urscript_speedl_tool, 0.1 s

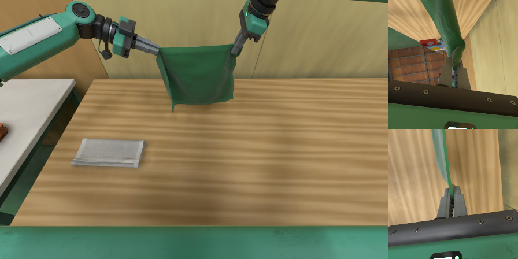R 136 285 560, -30 93 18, 1 -19 98, 4. L -131 288 562, 89 44 10, 5 -31 95, 6. Base. Head 0 52. Camera 1435, 0 79 61, 100 0 0

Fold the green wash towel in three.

speedl(in_tool([-0.002, 0.002, 0.004, 0.00, 0.00, 0.00]), a=5) # right
rq_move(240) # right
speedl(in_tool([0.007, 0.002, -0.008, 0.00, -0.36, 0.11]), a=5) # left
rq_move(239) # left
set_base([0.000, 0.000, 0.00])
set_head([0.00, 0.00])
